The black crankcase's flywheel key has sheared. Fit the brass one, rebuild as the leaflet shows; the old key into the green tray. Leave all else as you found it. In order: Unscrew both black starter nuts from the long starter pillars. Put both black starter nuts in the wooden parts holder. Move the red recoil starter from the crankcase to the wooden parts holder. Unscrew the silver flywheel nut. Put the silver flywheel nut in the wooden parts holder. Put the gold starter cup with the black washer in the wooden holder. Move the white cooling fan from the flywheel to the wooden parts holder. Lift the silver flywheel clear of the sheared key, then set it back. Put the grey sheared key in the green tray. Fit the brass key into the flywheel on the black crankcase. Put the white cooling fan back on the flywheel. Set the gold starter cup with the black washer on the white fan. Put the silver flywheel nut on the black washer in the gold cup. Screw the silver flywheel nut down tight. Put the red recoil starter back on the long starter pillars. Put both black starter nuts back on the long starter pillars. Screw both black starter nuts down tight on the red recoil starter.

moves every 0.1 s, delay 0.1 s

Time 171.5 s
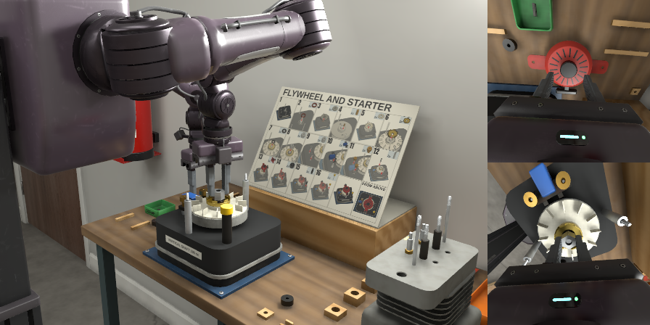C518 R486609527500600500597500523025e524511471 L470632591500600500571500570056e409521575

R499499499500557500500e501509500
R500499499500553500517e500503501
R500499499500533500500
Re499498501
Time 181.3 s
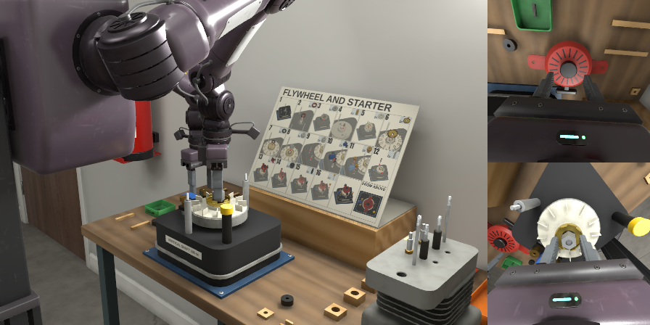C518 R486610527501600500503499400026e513491476 L470632591500600500571500570056e409521575

hold
hold
hold
R499499499500524500500 L500504499
R499499499501548500500 L499510499
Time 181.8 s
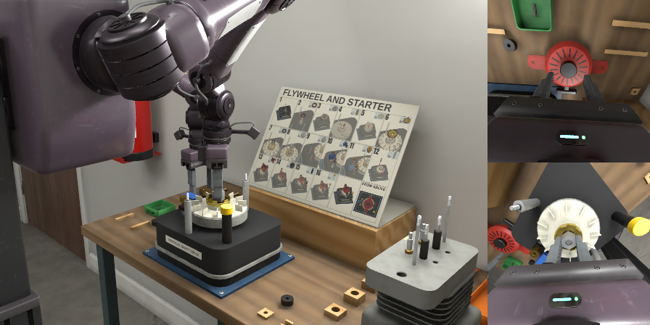C518 R486610527501600499488499401025e514492476 L470632591500600500571500570056e409522575

R499499499501556500500 L499517498
R499499499501556500500 L499521498
R499499499501556500500 L499519498
R499499499501556500500 L500513499500500500474
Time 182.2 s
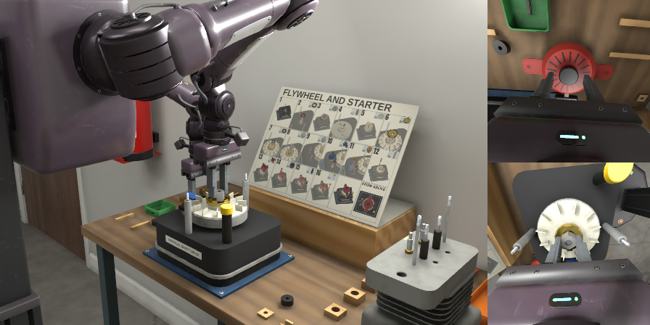C518 R486610527500600499417500444025e519500474 L470641591500600500571500570056e411527574

R499499499501556500500 L499506499
R499499499501556500500e507515497
R499499499500557500500
R499499499500557500500
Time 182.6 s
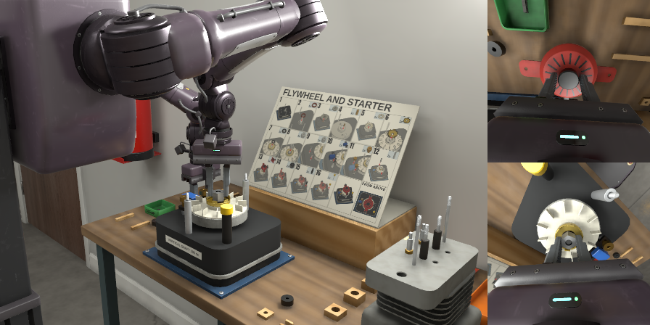C518 R486610527500600499404500527025e523507472 L470643591500600500571500570040e412528573

R499499499500556500500
R499499499500556500500e504513497
R499499499500556500500e500503500
R499499499500556500500
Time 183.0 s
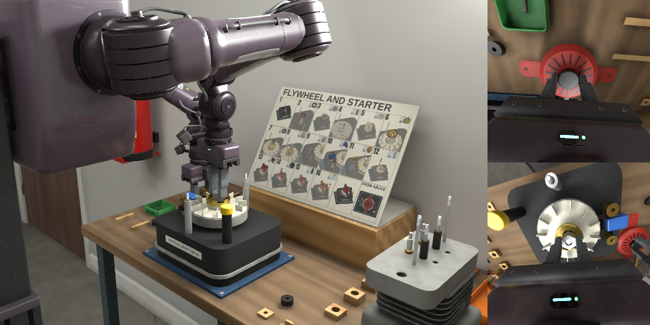C518 R486610527499600500457500590025e524512471 L470643591500600500571500570039e412529573

R499499499500556499500e500501501
R499499499500556500500e498498502
R499499499500556500500e499498502 Le504500498
R499499499500554500500e499500501
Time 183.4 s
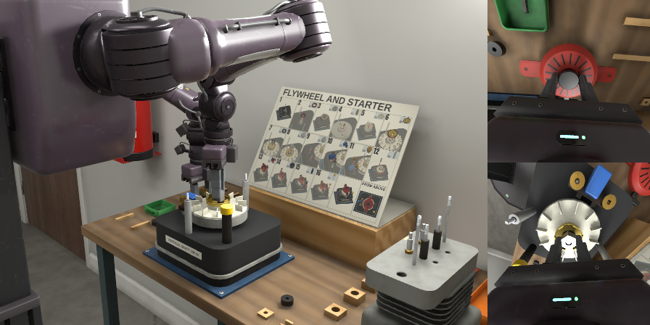C518 R486610527500600500540500592025e525512470 L470643591500600500571500570039e412528573

R499499499500539500500
R499499499500523500500
R499499499500517500500e499500502
R499499499500515500500e497493503
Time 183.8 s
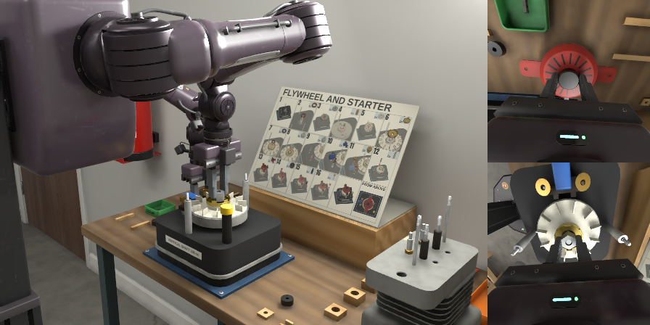C518 R486610527500600500575500566025e525512471 L470643591500600500571500570039e412528573

R499499499500515500500
R499499499500516500500
R500499499500516500500
R500499499500516500500
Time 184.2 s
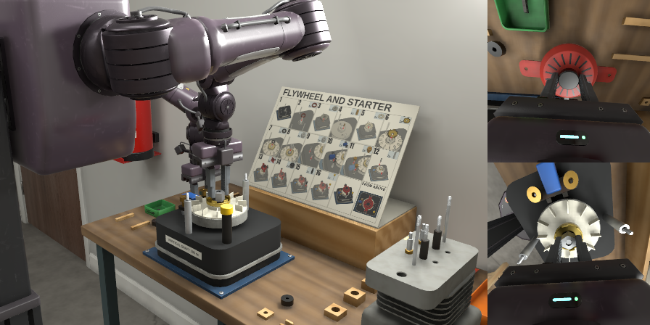C518 R486610527500600500586500551026e524512471 L470643591500600500571500570039e412528573

R500499498500512500500
R500499498
hold
hold
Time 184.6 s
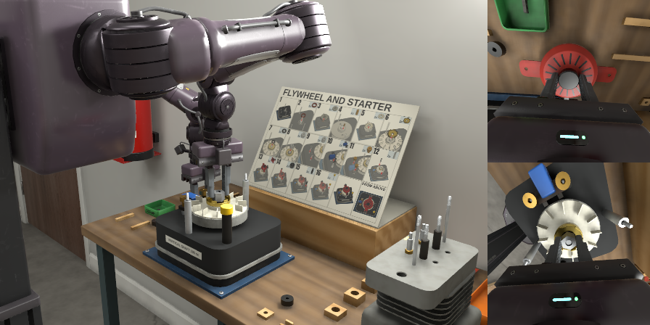C518 R486610527500600500590500543027e525513471 L470643591500600500571500570039e412528573

hold
hold
R500498497
hold
hold
R500499498500500500500
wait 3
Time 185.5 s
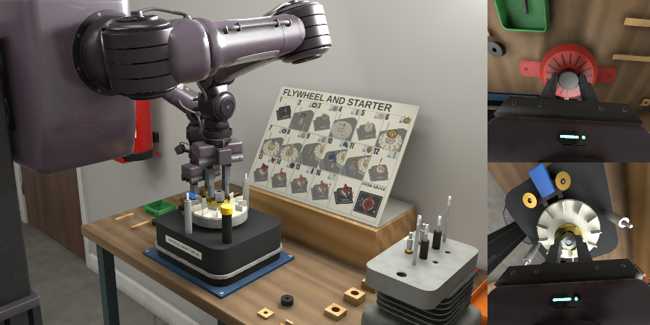C518 R486610527500600500590500544027e525513470 L470643591500600500571500570039e412528573

R500499498500501500515
hold
hold
hold
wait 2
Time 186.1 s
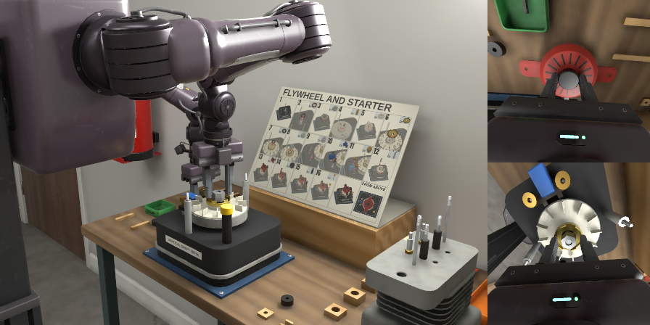C518 R486610527500600500590500543042e525513470 L470643591500600500571500570039e412528573

L500496498
L500489498
L500480499
L500472499
L500463498
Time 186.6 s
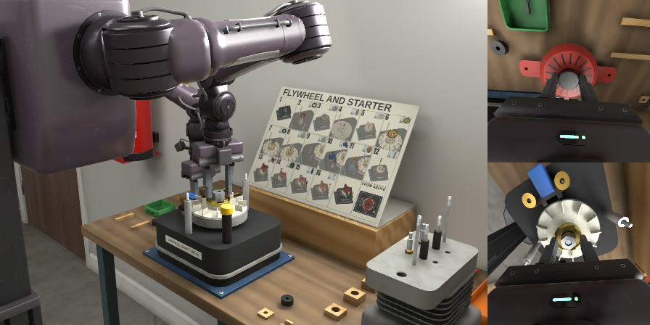C518 R486610527500600500590500543042e525513470 L470638591500600500571500570039e410524574

L500453495
R500496498500499500500 L501446491500499500500
R501489497500498500500e499486499 L503443485e492471501
R505481491500493500500e501476493 L505443479e496472499
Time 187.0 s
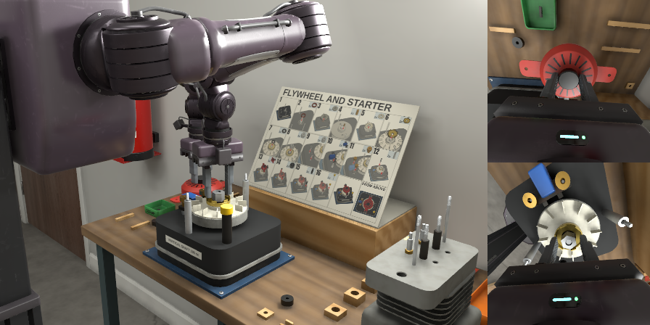C518 R486609527500600500590500544042e525510470 L470617588500600500570500571039e404512576

R513475479501484500500e509475480 L507446471e499474496
R522475467501477500500e516478466 L508453462e503478495
R529483458500474500500e519484457 L511461454e509477492
R533494454500473500500e518490453 L513469448e514478490
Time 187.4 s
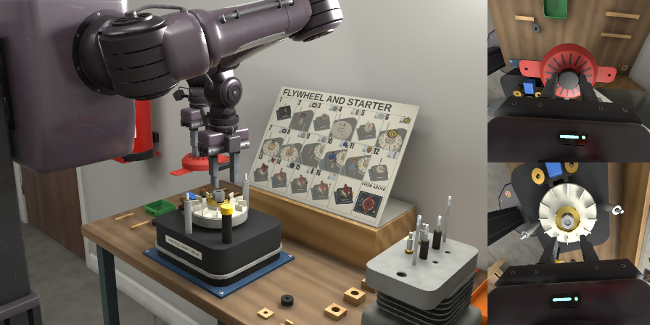C518 R493599517500600501575499566042e531500456 L474596575500600500570500571039e404501574

R533503452500472500500e516496451 L513478445e519479487
R532511454499472500500e513502453 L512487443499500500500e524483486
R531519455499472500500e510507456 L512494442e527492486
R529526459500471500500e508515458 L513500443e530500486
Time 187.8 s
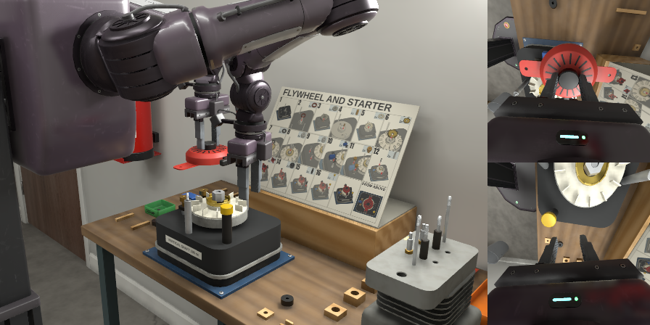C518 R508602496500600500541500591042e537500434 L480588551500600500570500571039e413494569

R526532462500471500500e508531459 L512504447e531504485
R523539466500472499500e505538464 L509505455e527507487
R520545472500472499500e502537474 L506505469e519505490
R514548479500472499500e501534484 L502503483
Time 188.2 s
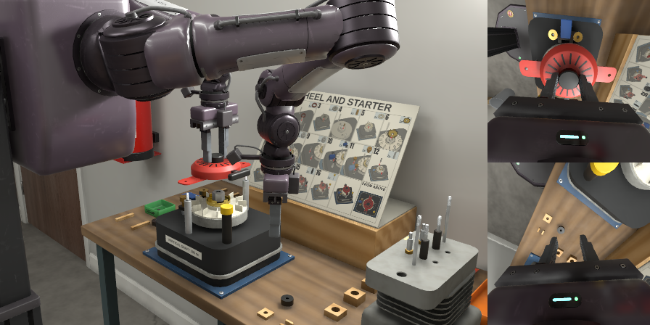C518 R520618480499600500499500600042e539515417 L485591529500600500570500571039e425496563

R508548486500474499500 L499500494
R504542492500477499500e500522504
R501529497500484500500e500518503
R499517499501491500500
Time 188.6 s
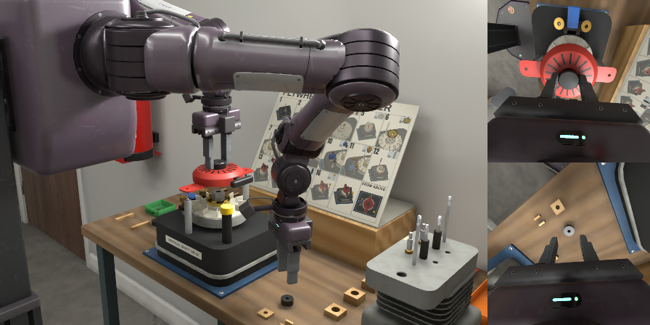C518 R524638474500600499463501593042e539525417 L485592526500600500570500571039e426496562

R499506500
R499500499500499500500
hold
hold
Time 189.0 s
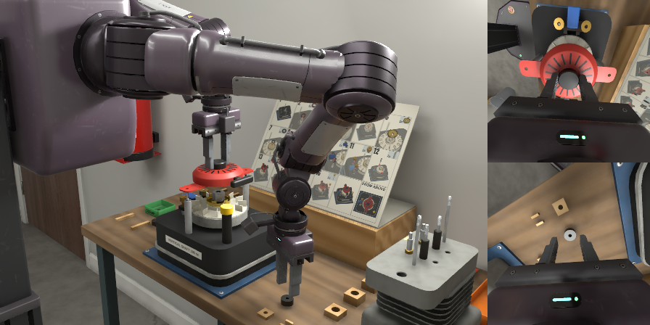C518 R524641474499600500458500591042e539526417 L486591526500600500570500571039e426496562

hold
hold
R498499501 L498498501
R497499502 L497498501
hold
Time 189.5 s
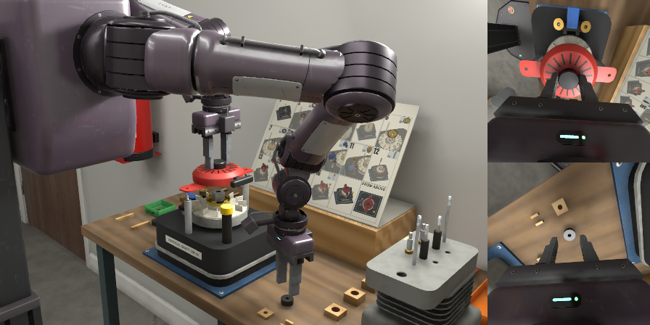C518 R523641475499600500458500591042e539526417 L485592527500600500570500571039e425496562

hold
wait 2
L499499500
L499501500
L499503500
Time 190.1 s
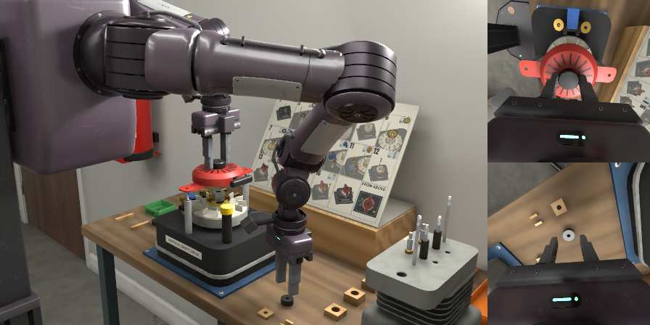C518 R523641475499600500458500591042e539526417 L485592527500600500570500571039e425497562

L498503500
L498503499
L498503499
L499503500
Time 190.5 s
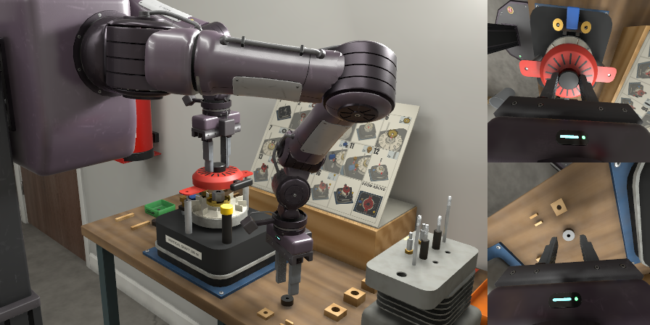C518 R523641475499600500458500591042e539526417 L485594527500600500570500571039e426498563

L499503500
L498503500
L498503500
L498503500
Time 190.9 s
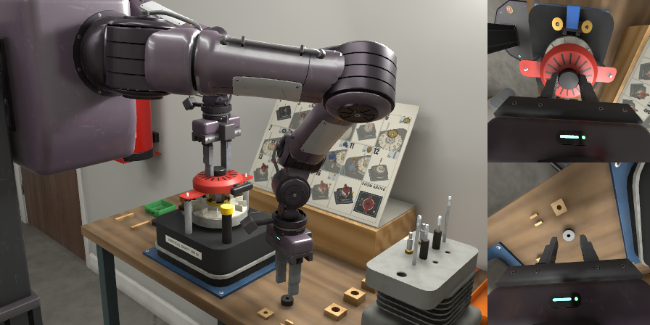C518 R523641475499600500458500591042e539526417 L485597527500600500570500571039e427499563

L498502500
L498501500
hold
hold
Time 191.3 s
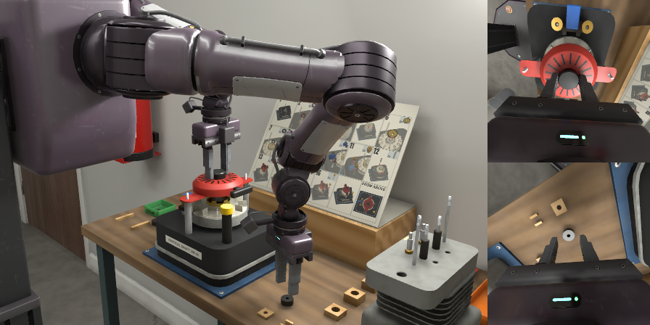C518 R523641475499600500458500591042e539526417 L485598527500600500570500571039e427500563

L499500499500499500517
hold
hold
L498500500
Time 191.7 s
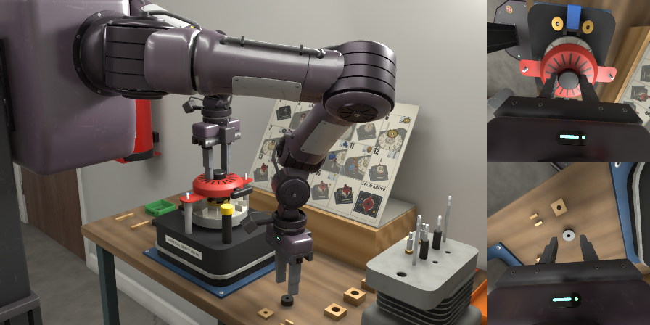C518 R523641475499600500458500591042e539526417 L485598527500600500570500572056e427500563

hold
hold
L498496500
R499499500 L498488500
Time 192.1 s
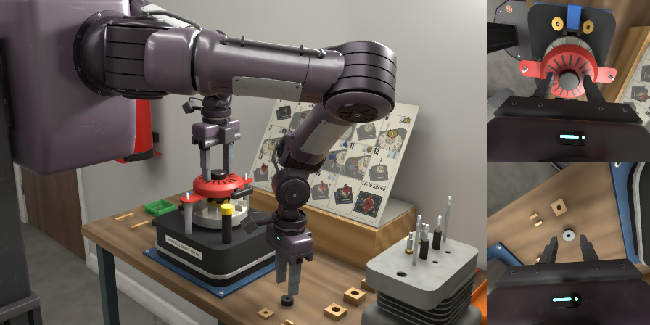C518 R523641475499600500458500591042e539526418 L485598527500600500570500572056e427500563

L495481503
L489476509500499500500
L480483518500498500484e477487510
L470500528500497500500
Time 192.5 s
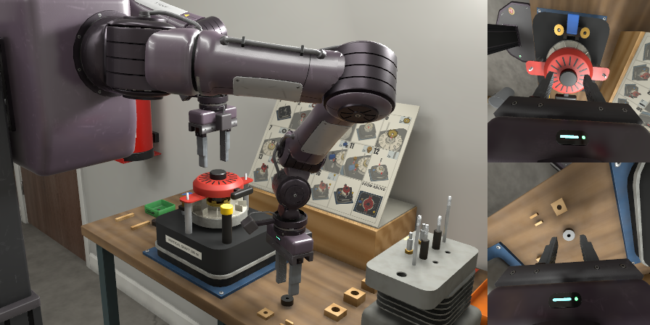C518 R524641475499600500458500591042e539526418 L481589531500600500569500573056e420495565

L464517534500497500500
L463528535500497500500
L464535534500497500500
L466538532500497500500
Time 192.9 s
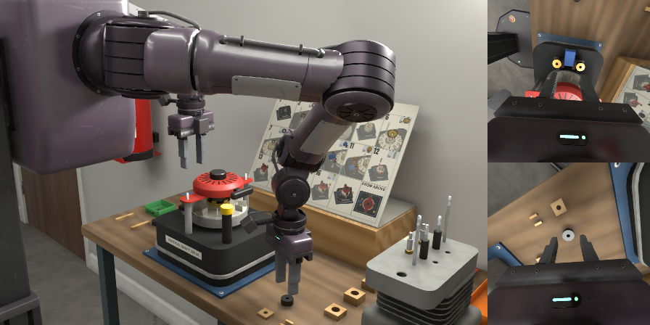C518 R523641475499600500458500591042e539526418 L465601546500600500565500576040e404501574

L467539531500497500500e471518511
L467540530501497500500e475519508
L469541530501497499500e471528508
L470543529500497499500e471533506
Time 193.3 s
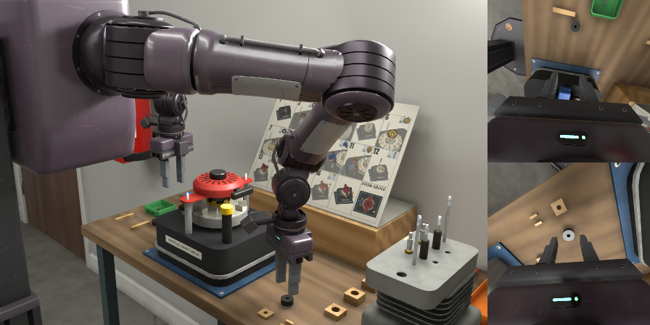C518 R523641475499600500458500591042e539526418 L452619560500600500562500579040e391511578

L470543528500497500500e475532503
Re500502501 L473542525500497500500e481527501
L479535519501497500500e486525499
L486524512e490517499
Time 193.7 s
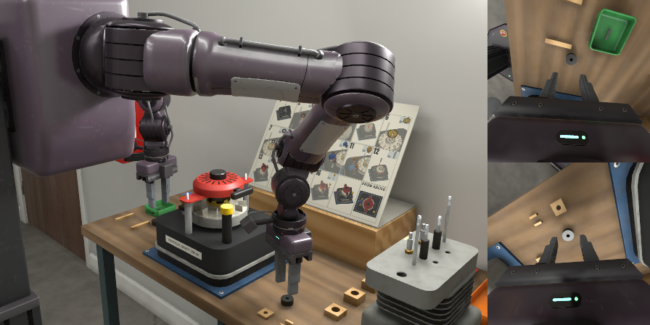C518 R523641475499600500458500591042e539526417 L440637571500600500558500582040e381523579

L492514506
L498505502
hold
hold
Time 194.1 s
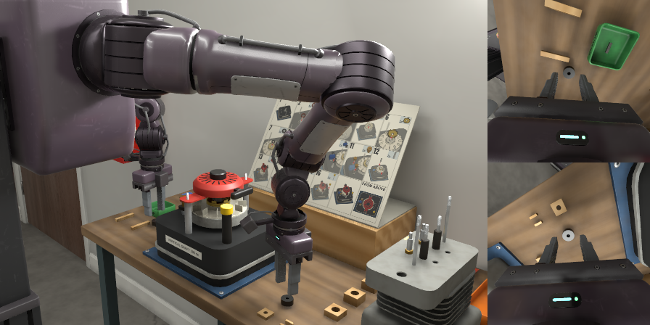C518 R523641475499600500458500591042e539526417 L438641573500600500558500582040e380526579

hold
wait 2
L500499499
L500499498
hold
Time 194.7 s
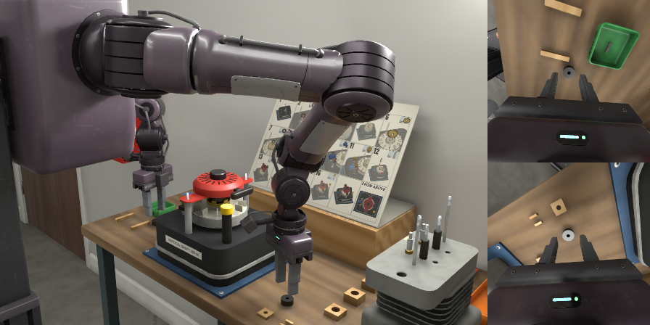C518 R523641475499600500458500591042e539526417 L439641572500600500558500582040e380526579

hold
hold
R500508499500500499500 L500508500499500500500
R500517500 L500517500
R500521500 L499521500
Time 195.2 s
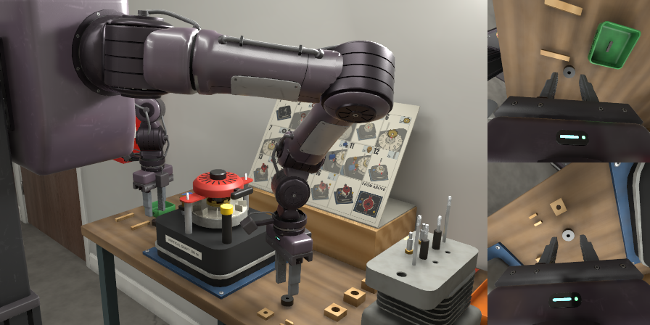C518 R523643475500600500458500591042e539528419 L439644573500600500558500582040e381528579

R500518500 L499518500
R499510499 L500510499
R499503499 L499503499
hold
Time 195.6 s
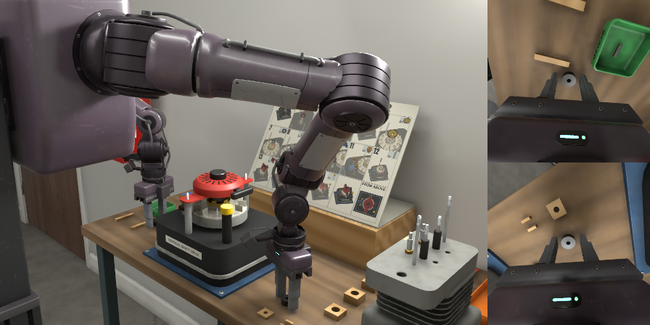C518 R524650475500600500458500591042e539531421 L439650573500600499558501582040e383531578

R499499499500500500472 L499499500500500500474
hold
R500499500
L500499499
